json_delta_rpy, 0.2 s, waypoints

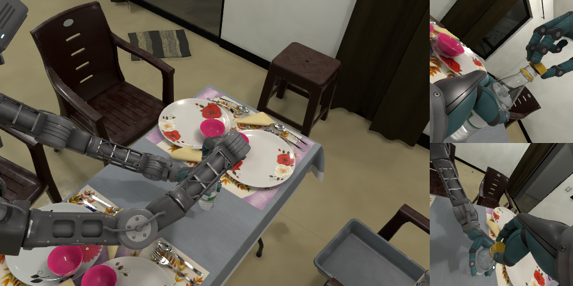R 675 -140 971, -1 3 -100, 18 98 2, 23, tips 15 26 124, 24 64 126, 6 65 125, -10 43 56. L 682 -167 854, 21 -97 -11, -98 -21 1, 29, tips 15 -23 123, 20 -68 124, 5 -66 124, -12 -73 121. Base. Camera 178 -882 2026, 38 56 -73, 87 -49 8

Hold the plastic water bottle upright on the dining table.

{"right": {"position": {"x": -0.7, "y": 1.4, "z": -5.6}, "rotation": {"roll": 0.0, "pitch": 0.1, "yaw": 0.0}, "grip": 0.09, "thumb": {"thumb_x": 2.6, "thumb_y": 19.1, "thumb_z": -5.3}, "index": {"index_x": -1.8, "index_y": -10.9, "index_z": -3.2}, "middle": {"middle_x": -0.1, "middle_y": -7.8, "middle_z": -3.0}, "ring": {"ring_x": 0.0, "ring_y": -0.6, "ring_z": 0.5}}, "left": {"position": {"x": -1.7, "y": 2.3, "z": -5.1}, "rotation": {"roll": 0.2, "pitch": 0.1, "yaw": 0.1}, "grip": 0.15, "thumb": {"thumb_x": -2.2, "thumb_y": -23.9, "thumb_z": -6.0}, "index": {"index_x": -0.1, "index_y": 14.8, "index_z": -3.4}, "middle": {"middle_x": -0.3, "middle_y": 8.6, "middle_z": -3.6}, "ring": {"ring_x": -0.5, "ring_y": 3.1, "ring_z": -0.5}}, "base": {"forward": 0.1, "left": 0.0, "turn_left": 0.0}}
